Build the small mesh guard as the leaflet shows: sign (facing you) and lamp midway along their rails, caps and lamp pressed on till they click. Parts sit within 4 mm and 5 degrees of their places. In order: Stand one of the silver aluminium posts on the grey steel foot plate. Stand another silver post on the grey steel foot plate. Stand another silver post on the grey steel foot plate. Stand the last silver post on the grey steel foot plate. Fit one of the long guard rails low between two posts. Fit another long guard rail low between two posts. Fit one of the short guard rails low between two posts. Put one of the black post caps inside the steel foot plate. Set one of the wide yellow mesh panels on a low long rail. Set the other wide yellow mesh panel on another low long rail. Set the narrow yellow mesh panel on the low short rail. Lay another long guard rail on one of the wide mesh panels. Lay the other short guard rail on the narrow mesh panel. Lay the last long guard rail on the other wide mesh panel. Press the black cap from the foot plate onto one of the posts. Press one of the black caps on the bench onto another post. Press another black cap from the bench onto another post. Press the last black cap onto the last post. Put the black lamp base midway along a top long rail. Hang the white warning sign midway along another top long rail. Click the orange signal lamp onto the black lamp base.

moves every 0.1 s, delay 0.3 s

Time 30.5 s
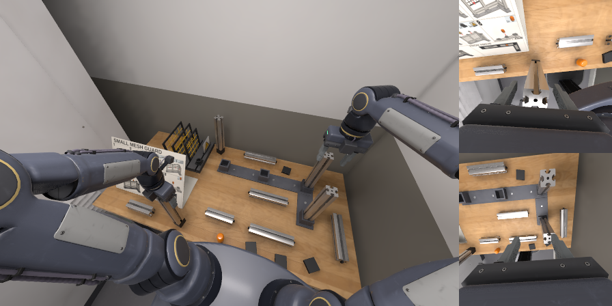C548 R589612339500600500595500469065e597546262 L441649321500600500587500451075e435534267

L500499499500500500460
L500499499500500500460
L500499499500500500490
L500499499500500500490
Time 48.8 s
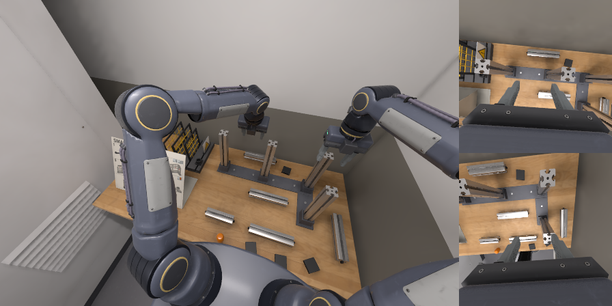C548 R589612339500600500595500469065e597545261 L525622383510594532595500470065e460546316

L449491491491500503500
L448491491491500503500
L448491492492500503500
L449490492492499503500
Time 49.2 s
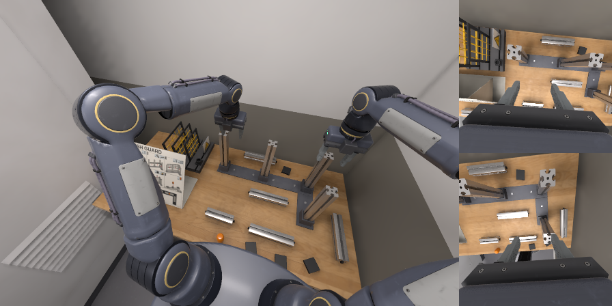C548 R589612339500600500595500469065e597545261 L502618380507598520595500469065e448543310

L450490492492499503500
L459492493494500503500
L470495494495500502500
L484497496
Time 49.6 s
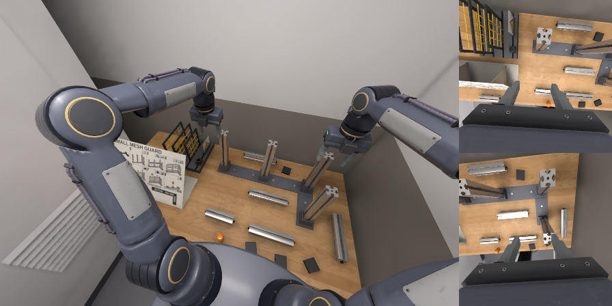C548 R589612339500600500595500469065e597545261 L479614377503600507595500470065e441541304

hold
hold
hold
hold
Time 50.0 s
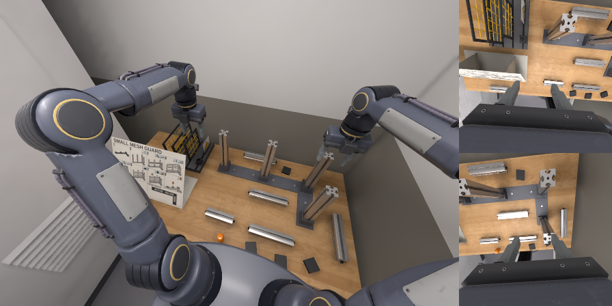C548 R589612339500600500595500469065e597545261 L466612375500600500595500470065e438541302

hold
L501499499
hold
hold
L500500499
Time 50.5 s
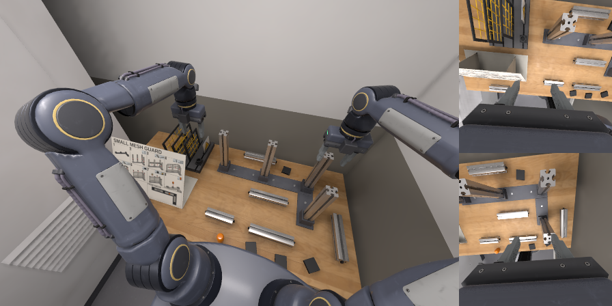C548 R589612339500600500595500469065e597545261 L466612375500600500595500470065e438541302

hold
B500501500
B500508500
B499522500
B498537500
B498548500
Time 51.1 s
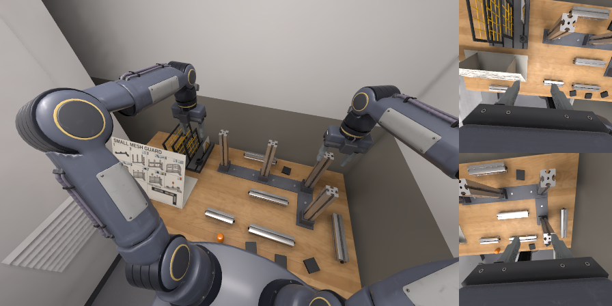C548 R589612339500600500595500469065e597545261 L466612375500600500595500470065e438541302

B498555500
B498555500
B498553500
B498545500
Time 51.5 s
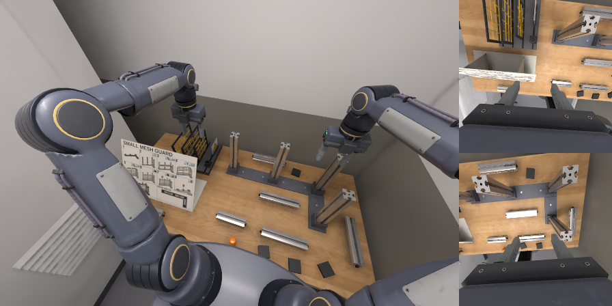C548 R588612339500600500595500469065e600545261 L466612375500600500595500470065e441541301

B499534500
B499519500
hold
hold
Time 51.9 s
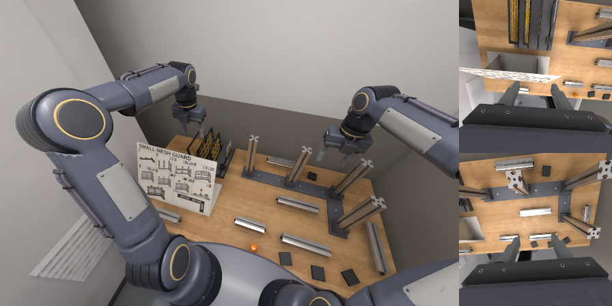C548 R589612339500600500595500469065e600545261 L466612375500600500595500470065e441541301

hold
hold
hold
hold
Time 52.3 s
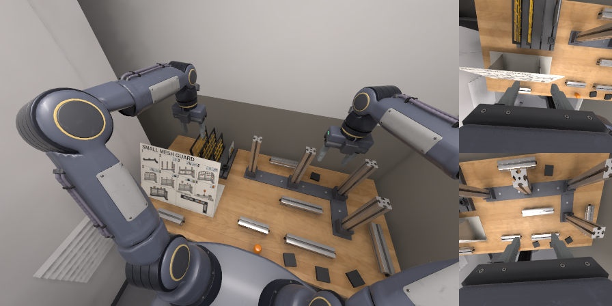C548 R589612339500600500595500469065e597545261 L467612375500600500595500470065e438541302

hold
R514503489499500500505
R529507479497500501500
R538509472496500502500
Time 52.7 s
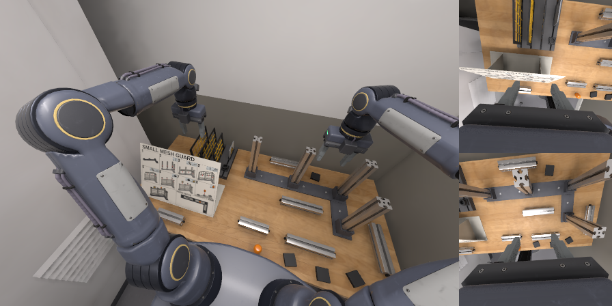C548 R589612339500600500595500469065e597545261 L466612375500600500595500470065e438541302

R542510469496499502500
R543510469496499501500
R543511469496500501500
R542510470495500501500
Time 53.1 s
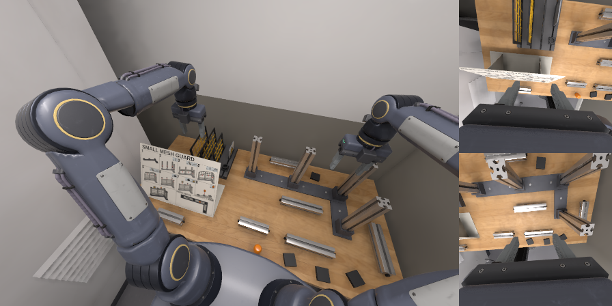C548 R601616330498600496595501469070e599545256 L466612375500600500595500470065e438541302

R543510469495500501500
R543511469496499501500
R543511469496499501500
R542510469495500501500
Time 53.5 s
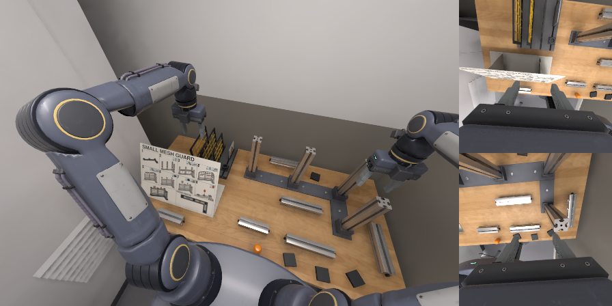C548 R621620317496599489595501470070e601545250 L466612375500600500595500470065e438541302

R542510469495500500500e514510498
R542512470496500500500
R542516470496500501500
R537523473496499501500
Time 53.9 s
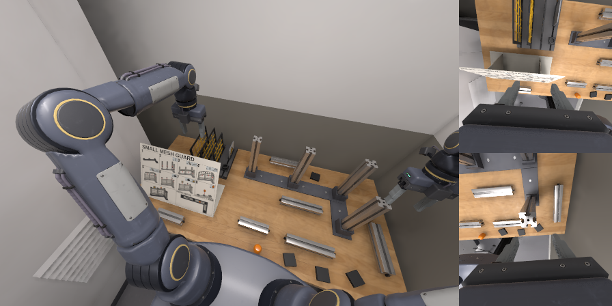C548 R640625304494598482596501471070e605547248 L466612375500600500595500470065e438541302

R533532476496499500500
R525539481497500500500
R518545486498500500500
R512550490
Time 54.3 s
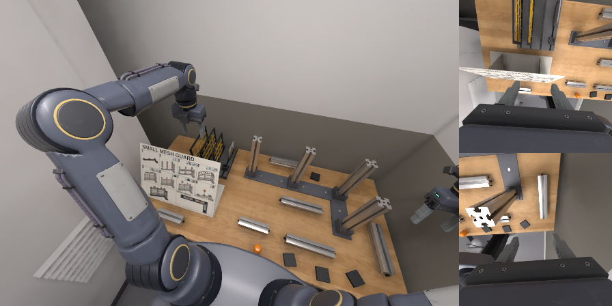C548 R655633293492597477596501471070e612553248 L466612375500600500595500470065e438541302

R507552495
R503553497e518525507
R500551499e517526507
R499551499e515527509
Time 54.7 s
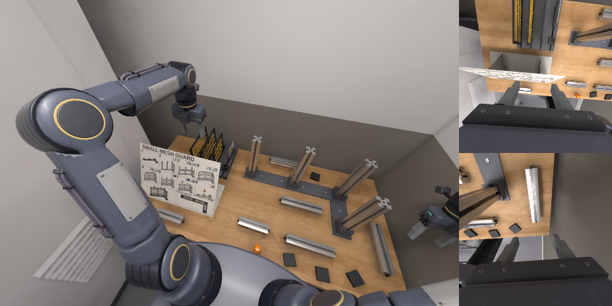C548 R665655286492596474596500471070e620562251 L466612375500600500595500470065e438541302

R499551499e514529510
R499543500
R499531500
R499515499
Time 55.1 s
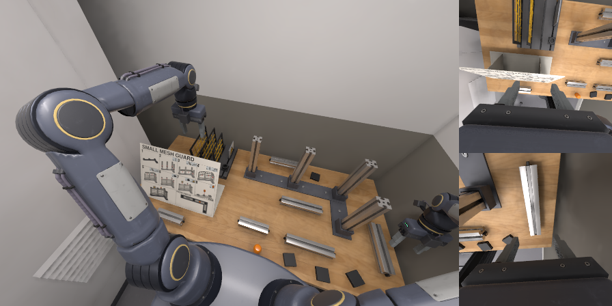C548 R665679285492596473596500472070e627573254 L466612375500600500595500470065e438541302

R499504499500500500500
hold
hold
hold
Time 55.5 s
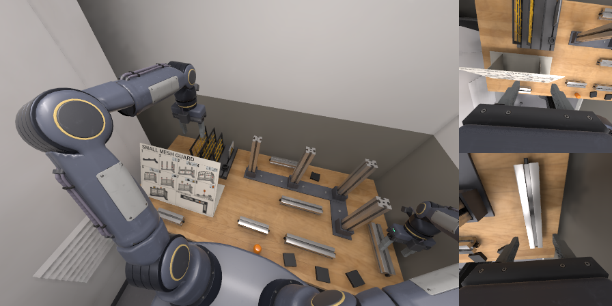C548 R665691285492596474596500472070e631582257 L466612375500600500595500470065e438541302

hold
hold
R498498500
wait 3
R498512500
R498525501500499500500
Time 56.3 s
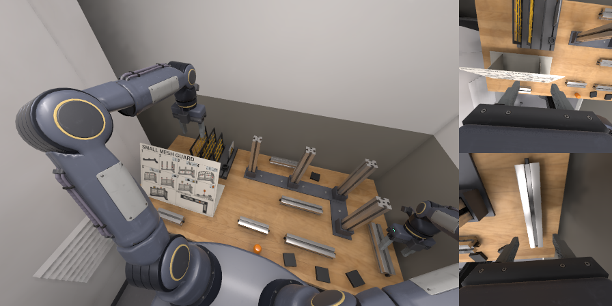C548 R665690286492596473596500472070e631582257 L466612375500600500595500470065e438541302

R498531500
R499530500
R499525499
R499519499
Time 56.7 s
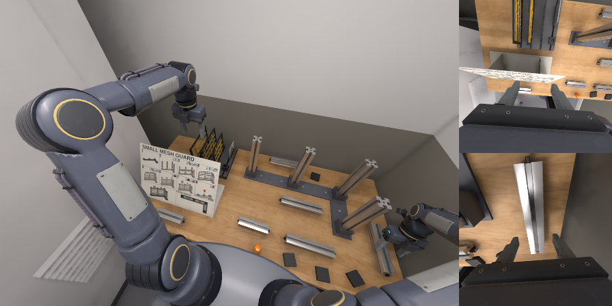C548 R665697286492596473596500472070e632585258 L466612375500600500595500470065e438541302

R499510499
hold
hold
R500498500500500500460
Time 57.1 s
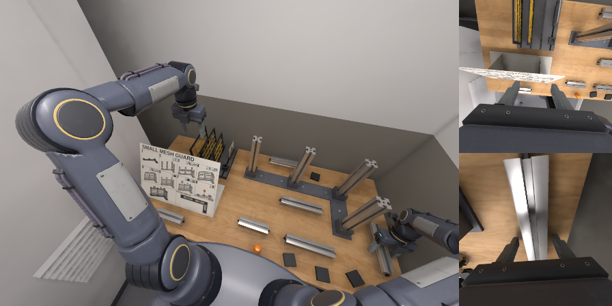C548 R664708286492596473596500472070e634593261 L466612375500600500595500470065e438541302

R500499500500500500460
R499499500500500500460
hold
R499499499
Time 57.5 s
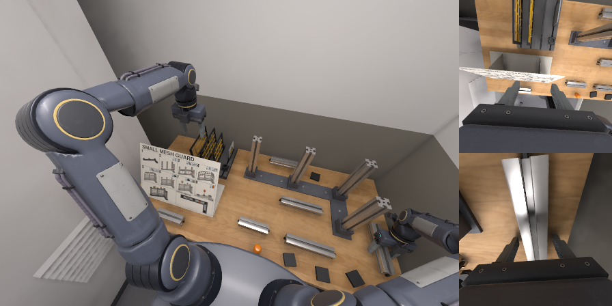C548 R665708286492596473596500472070e634594261 L466612375500600500595500470065e438541302

R499499499500500500460
R499499499500500500460
R499499499500500500490
R499499499500500500490
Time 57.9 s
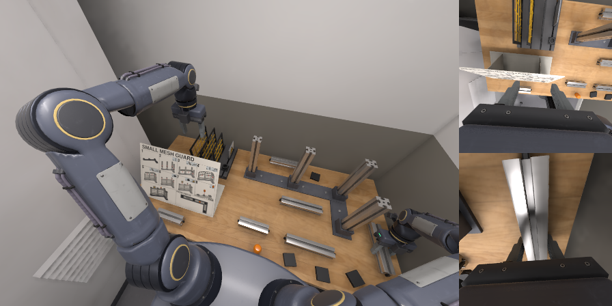C548 R664708286492596473596500472039e634594261 L466612375500600500595500470065e438541302

R499499499500500500490
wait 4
R499481499
R499463499
R500450501e492468489
R499445501e490466487
R500442499
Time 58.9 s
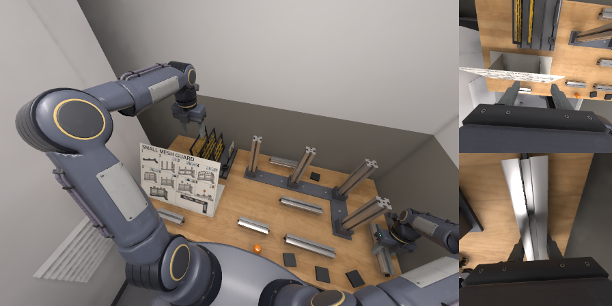C548 R664705286492596473596500472040e633592261 L466612375500600500595500470065e437541302

R499443499
R499445500
R499443501
R498443501500499500500
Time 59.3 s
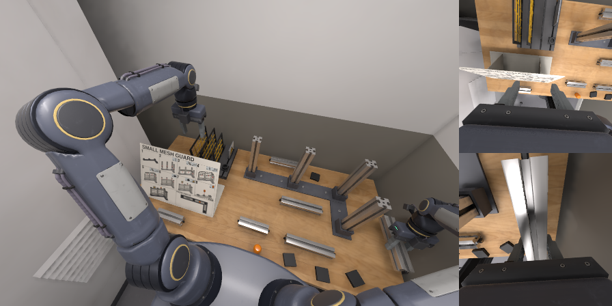C548 R664683286492596473596500472040e629577256 L466612375500600500595500470065e438541302

R497445503501498500500
R495447508500495500500
R493448514500491500500
R489456521500487500500e490491502
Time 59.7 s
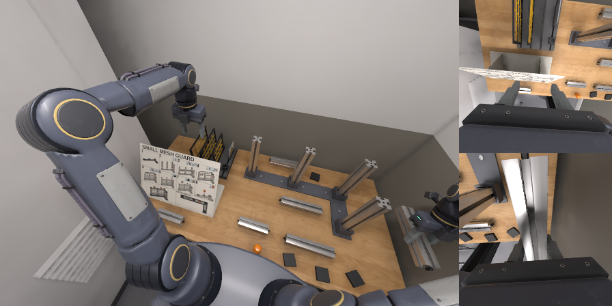C548 R664659286492596473596500473040e622564252 L466612375500600500595500470065e438541302

R485463527500484500500
R484474530500482500500
R483483531500481500500
R484491530500482500500
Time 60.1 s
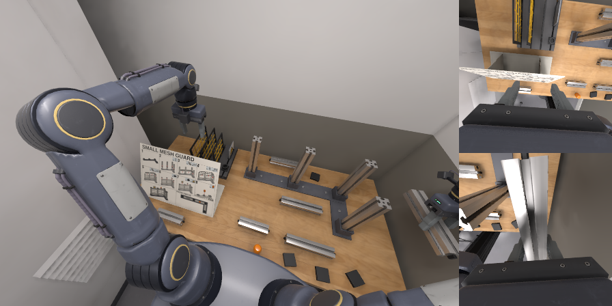C548 R661637293496596473599500486040e616557251 L466612375500600500595500470065e438541302

R484494531500482500500
R483495531500482500500
R483494531501482499500
R484494532501481500500
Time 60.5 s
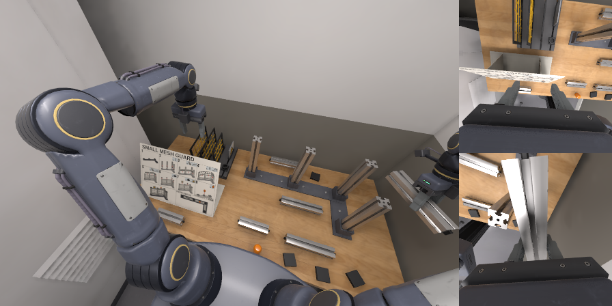C548 R655629306504596472599500514040e613556256 L466612375500600500595500470065e438541302

R484494532501481500500
R483495531500481500500
R483494531500482500500
R483495532501482500500
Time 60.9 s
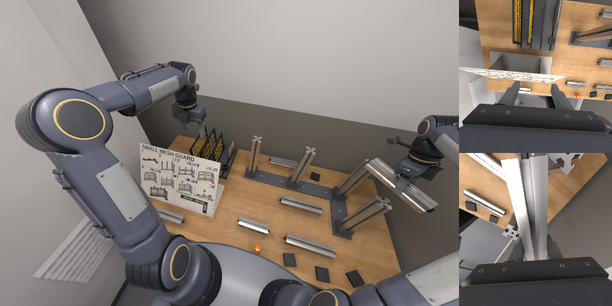C548 R648627321511596474591500541040e612558264 L466612375500600500595500470065e438541302

R484495531501482500500
R483494531500481500500
R483494531500481500500
R483494532501481500500
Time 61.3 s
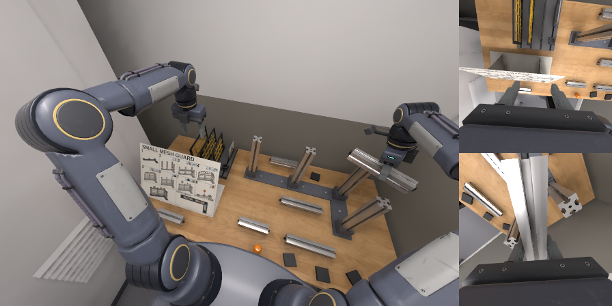C548 R641625335518596479576500565040e610560272 L466612375500600500595500470065e438541302

R483495532501481500500
R483499531501482499500
R484505529500483500500
R490515519500489500500e499515515
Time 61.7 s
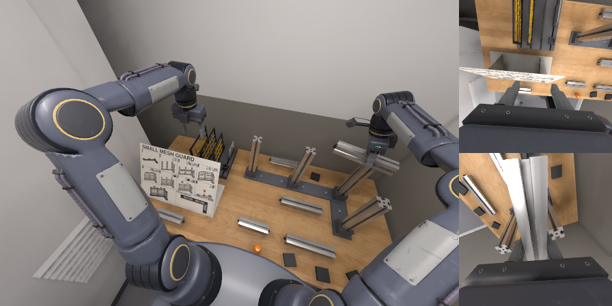C548 R634624349523596485554500584040e606564281 L466612375500600500595500470065e438541302

R495521508501495500500
R499514501
hold
hold
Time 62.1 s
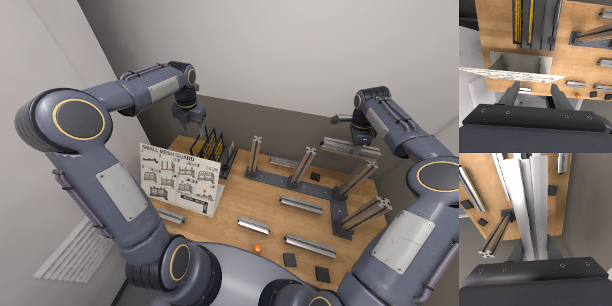C548 R628627361527596490533501595040e604569289 L466612374500600500595500470065e438541302

hold
hold
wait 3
R499499498
hold
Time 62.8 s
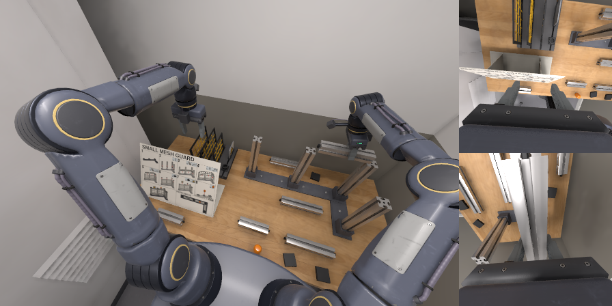C548 R627631362527596491531500595040e604570289 L466612374500600500595500470065e438541302

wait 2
R498503499
R497508499500499500500
R498511499
R499511499
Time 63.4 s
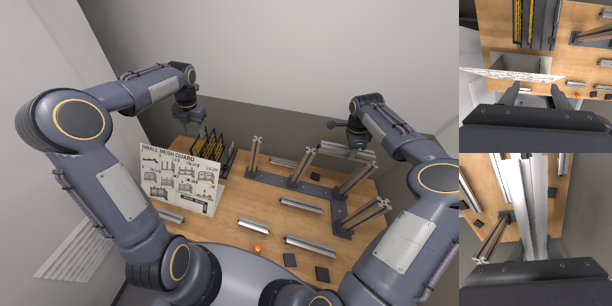C548 R627631362527596492531500595040e604570289 L466612375500600500595500470065e438541302

R500512498
R500511498
R500506499
hold
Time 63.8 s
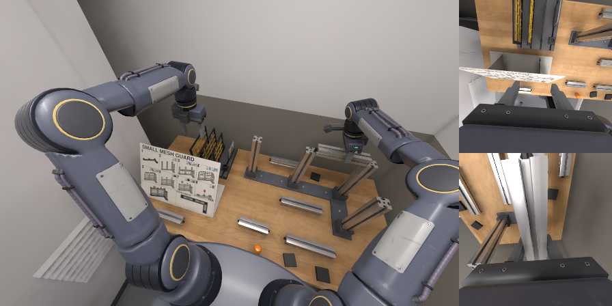C548 R627636362527596492530500595040e605571289 L466612375500600500595500470065e438541302

hold
hold
R499514499
R499531499
R500540499
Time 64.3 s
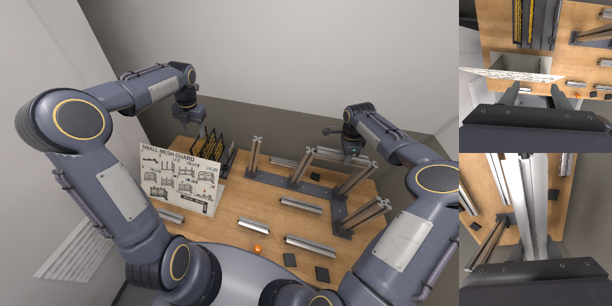C548 R627639362527596492530500595040e606572289 L466612374500600500595500470065e438541302

R500541499
R499542498
R499542498e507523509
R499542499
